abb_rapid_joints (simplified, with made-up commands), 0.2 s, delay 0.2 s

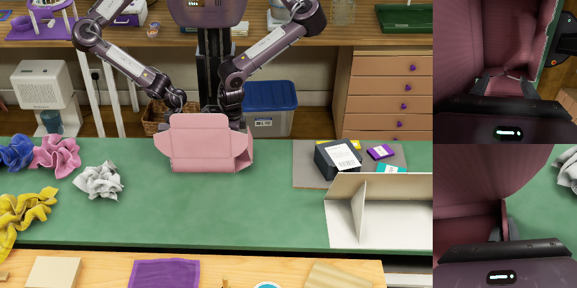R joints 66 35 -119 102 -13 -60 125, 479 -101 30, 66 0 -75, 0 -100 0, 13. L joints 85 25 -116 92 -62 -5 67, 449 102 74, 0 0 -100, -100 0 0, 68. Torso joints 821. Base. Camera 1764 205 1203, -76 -9 -65, -8 100 -5
T_ROB_R: MoveAbsJ [66.2,34.5,-119.2,101.7,-13.0,-59.7,125.2], v10, fine, tool0;
T_ROB_R: g_MoveTo 13.4;
T_ROB_L: MoveAbsJ [85.5,24.9,-116.0,92.1,-62.0,-5.1,67.2], v10, fine, tool0;
T_ROB_L: g_MoveTo 67.5;
Set_torso [821.0];
Set_base [0.0,0.0,0.0];

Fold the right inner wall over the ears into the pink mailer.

T_ROB_R: MoveAbsJ [66.3,33.0,-122.0,99.3,-9.5,-59.0,124.1], v60, fine, tool0;
T_ROB_R: g_MoveTo 11.1;
T_ROB_L: MoveAbsJ [84.6,24.4,-116.6,91.0,-61.3,-5.0,66.5], v40, fine, tool0;
T_ROB_L: g_MoveTo 68.3;
Set_torso [818.7];
